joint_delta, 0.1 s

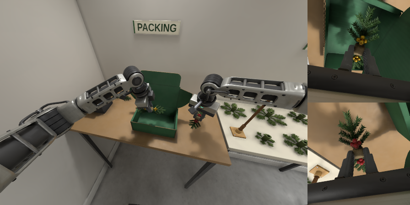R joints 87 43 -99 100 -103 80 -86, 474 -202 96, 12 -9 -99, 57 82 0, 21. L joints 60 24 -59 95 59 -90 -35, 497 45 127, 22 -24 -95, 97 -5 23, 21. Torso joints 419. Base. Head 3 42. Camera 123 5 499, 74 4 -67, 6 -100 0

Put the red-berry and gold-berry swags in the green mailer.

R509485509509514529577497 L487460466442469556432497 B500500500
